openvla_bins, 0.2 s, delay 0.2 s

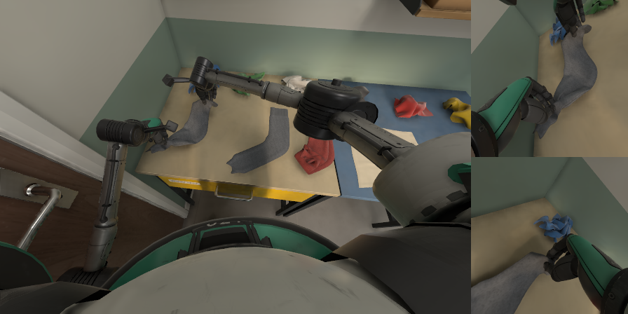R -128 -232 657, -2 46 89, -15 -88 46, 0, tips 16 43 122, 19 58 125, 4 57 125, -13 52 121, -27 55 110. L -257 -56 565, 0 47 88, 19 87 -46, 0, tips 16 -44 122, 21 -57 125, 3 -56 124, -13 -51 122, -28 -53 109. Base. Head -8 57. Camera 1320, 1 -47 -88

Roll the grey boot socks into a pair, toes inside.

135 124 123 128 128 128 0 128 128 128 128 128 128 128 128 128 128 128 128 128 128 128 134 125 122 128 129 130 0 128 128 128 128 128 128 128 128 128 128 128 128 128 128 128 128 128 128 128 128
